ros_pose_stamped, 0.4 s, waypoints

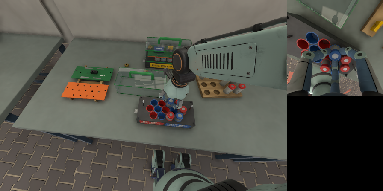R 310 120 939, 0 0 -100, 1 -100 0, 26, tips 0 -21 146, 18 10 146, -18 10 146. Base. Camera 45 218 1417, 50 6 -86, 12 -99 0
pose: {position: {x: 0.3098, y: 0.1203, z: 0.9390}, orientation: {x: 1.000, y: 0.004, z: 0.000, w: 0.002}}
gripper: {position: 0.0258}
thumb: {thumb_x: 0.0000, thumb_y: -0.0210, thumb_z: 0.1461}
index: {index_x: 0.0178, index_y: 0.0104, index_z: 0.1462}
middle: {middle_x: -0.0184, middle_y: 0.0104, middle_z: 0.1460}
base: {forward: 0.0000, left: 0.0000, turn_left: 0.000}

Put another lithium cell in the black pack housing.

pose: {position: {x: 0.3089, y: 0.1203, z: 0.9352}, orientation: {x: 1.000, y: 0.004, z: 0.000, w: 0.002}}
gripper: {position: 0.0114}
thumb: {thumb_x: 0.0000, thumb_y: -0.0096, thumb_z: 0.1411}
index: {index_x: 0.0039, index_y: 0.0019, index_z: 0.1392}
middle: {middle_x: -0.0044, middle_y: 0.0025, middle_z: 0.1391}
base: {forward: -0.0001, left: 0.0001, turn_left: 0.000}
